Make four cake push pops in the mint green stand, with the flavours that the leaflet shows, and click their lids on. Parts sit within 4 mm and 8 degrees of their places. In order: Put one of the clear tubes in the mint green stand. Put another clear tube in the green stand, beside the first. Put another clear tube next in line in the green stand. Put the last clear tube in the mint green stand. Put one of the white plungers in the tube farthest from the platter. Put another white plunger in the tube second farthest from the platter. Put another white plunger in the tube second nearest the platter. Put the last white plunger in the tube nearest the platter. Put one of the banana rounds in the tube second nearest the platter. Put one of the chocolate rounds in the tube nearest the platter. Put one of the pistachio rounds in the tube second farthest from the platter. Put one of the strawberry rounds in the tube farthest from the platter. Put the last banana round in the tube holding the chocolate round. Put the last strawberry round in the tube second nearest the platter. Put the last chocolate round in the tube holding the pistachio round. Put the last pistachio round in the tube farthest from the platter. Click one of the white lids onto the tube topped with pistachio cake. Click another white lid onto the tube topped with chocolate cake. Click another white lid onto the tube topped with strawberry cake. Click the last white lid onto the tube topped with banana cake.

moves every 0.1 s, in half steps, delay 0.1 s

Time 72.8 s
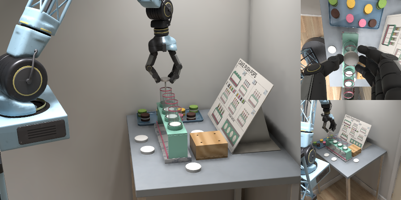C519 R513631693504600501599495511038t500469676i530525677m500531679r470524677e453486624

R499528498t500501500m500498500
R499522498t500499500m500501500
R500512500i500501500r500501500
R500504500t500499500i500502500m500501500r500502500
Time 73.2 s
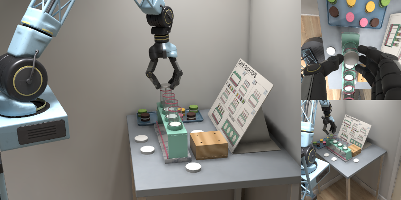C519 R513635693504600501599496511041t500468676i530526677m500532679r470524677e455488626

Rt500499500
Rt500497500i500504500m500503500r500504500
Rt500496500i500504500m500504500r500504500
Rt500497500i500504500m500502499r500505500
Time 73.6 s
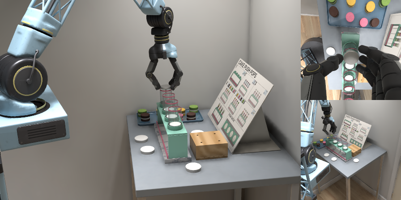C519 R513635693505600501599495511046t500465676i530530677m500535679r470528677e455488626

Ri500503501m500500499r500505501
Ri500503501m500499499
Rm500499500r500503501
Rm500499500
hold
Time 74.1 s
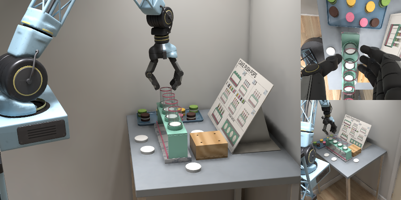C519 R513635693505600501599495511046t500464676i530533678m500534678r470533678e455488626

hold
R500494500t500497500i500503500m500502500r500503500
R500486500t500496500i500504500m500503500r500504500
R500472500t500497500e496490484
R500464500500498500500
R503460507497490499500
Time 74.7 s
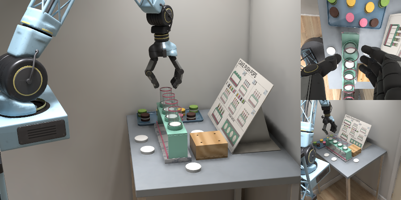C519 R513632693505600501599495511051t500461676i530536678m500536678r470536678e454486624

R506466519494476501500
R512480538494454501500
R519496550494432501500
R521514560496416500500
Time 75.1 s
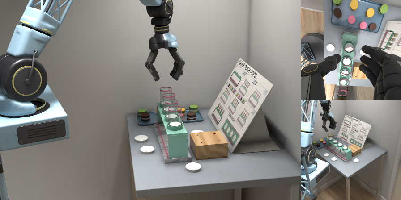C519 R514626698505600499594496533052t500461676i530537678m500537678r470537678e456488625

R524526566497408497500
R525540568498402496500
R526550565499398498500
R523558560499396498500
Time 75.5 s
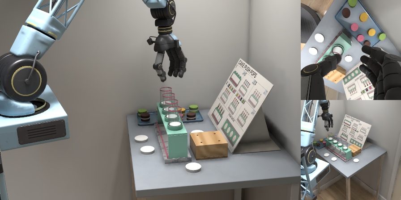C519 R519633713507600500547497588052t500461676i530537678m500537678r470537678e467498630

R523562553501396497500
R521564550501398497500e571568503
R521566545501398497500
R521568543502400499500
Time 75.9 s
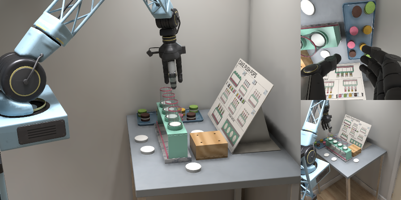C519 R523644722507600504486497599052t500461676i530537678m500537678r470537678e482512632

R519568540502404499500
R518566536502408499500
R518564536504408498500
R518564538504410498500
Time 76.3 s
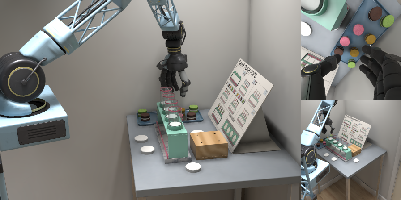C519 R527658730503600507428497569052t500461676i530537678m500537678r470537678e494529633

R517560534502416499500
R515554530502424499500e540586507
R510536519502450499500e527558502
R505516507502478499500
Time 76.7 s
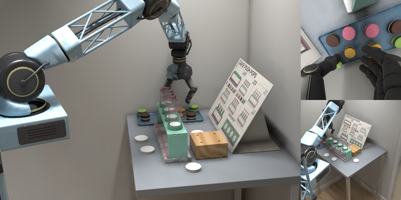C519 R530670737498600509402496517052t500461676i530537678m500537678r470537678e502545634

hold
hold
hold
R502512504
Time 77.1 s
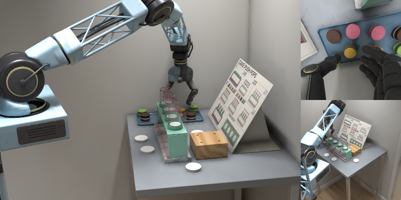C519 R530670737498600509401497515052t500461676i530537678m500537678r470537678e502545634

R501526508
R501542508
R502544504t500502500i500498500m500498500r500498500
R500538500t500505500i500495500m500494500r500495500
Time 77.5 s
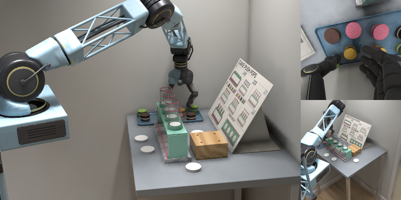C519 R531676739498600509401497515052t500461676i530537678m500537678r470537678e503550637

R500526500i500495500r500495500
R500514500t500505500i500495500m500494500r500495500
Rt500505500i500495500m500495500r500495500
Rt500501500i500499500m500499500r500499500
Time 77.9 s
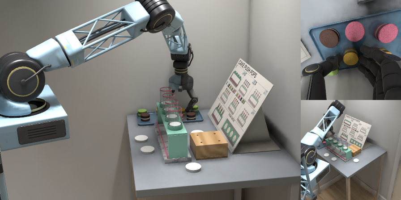C519 R531681739498600509401497515041t500466676i530531678m500530678r470531678e503552637

Rt500503499i500498499m500498499r500499499
Rt500505498i500498499m500497498r500498499
Rt500505499m500497499
Rm500496499
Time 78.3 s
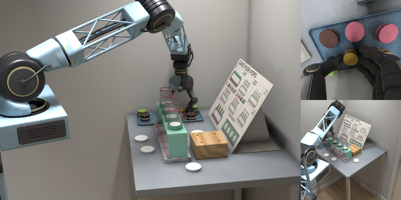C519 R531681739498600509401497515038t500469675i530529677m500530678r470529677e503552637

hold
Ri500499500m500495499r500499500
R500492500t500503499
R500478500i500499500r500499500
R500454500i500499500
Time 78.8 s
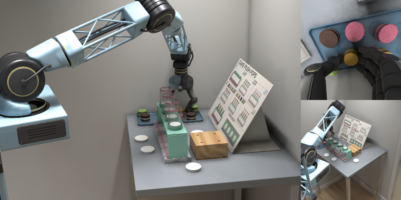C519 R531679739498600509401497515036t500470675i530527677m500529678r470527677e503551637

R499430498
R498412490500514500500
R495404472500538500500e480420467
R493406453500562500500
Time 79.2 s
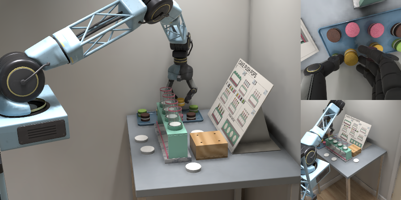C519 R530663737500600510404497526035t500470675i530527677m500529678r470527677e500539633

R491412439500578500500
R490420435499588503500
R490428430499594503500
R490432426498596501500
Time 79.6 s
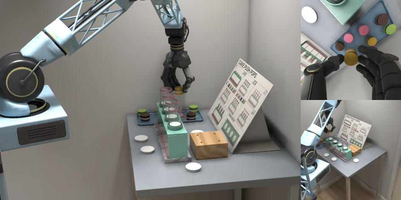C519 R528647724504599509434496575035t500470675i530527677m500529678r470527677e490518626

R488434425500598500500
R486436426500600500500
R485442424498602501500
R484448422498602501500e433436485
